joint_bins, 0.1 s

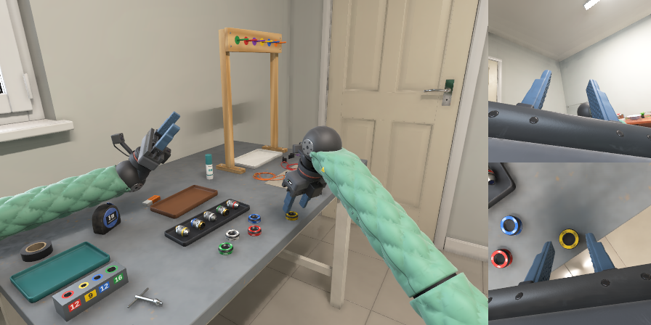R joints 36 37 -19 102 -129 96 -3, 847 -343 42, 37 21 -91, 50 -86 0, 48. L joints 62 28 -67 83 25 61 -143, 847 -36 279, -14 -69 71, -93 -15 -32, 54. Torso joints 558. Camera 107 -215 408, 95 1 -31, 0 -100 -3

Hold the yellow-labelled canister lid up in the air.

127 127 127 127 127 126 127 111 128 128 128 128 128 128 128 124 128
